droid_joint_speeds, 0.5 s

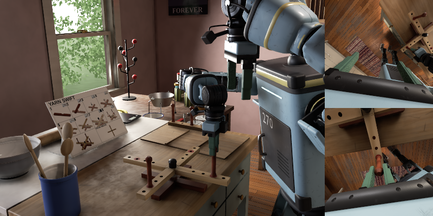R joints 102 17 -89 119 -86 91 -45, 299 -15 174, -1 0 -100, -55 -84 1, 23. L joints 150 53 -97 106 131 -113 60, 307 272 464, 0 0 -100, 0 -100 0, 110. Torso joints 515. Base. Camera 554 1053 645, -7 -96 -27, -100 8 -3

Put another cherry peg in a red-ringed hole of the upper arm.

[-0.01, 0.00, -0.01, 0.00, -0.01, -0.01, 0.00, 0.80, 0.00, 0.00, 0.00, 0.00, 0.00, 0.00, 0.00, 0.00, 0.000, 0.000, 0.000, 0.000]
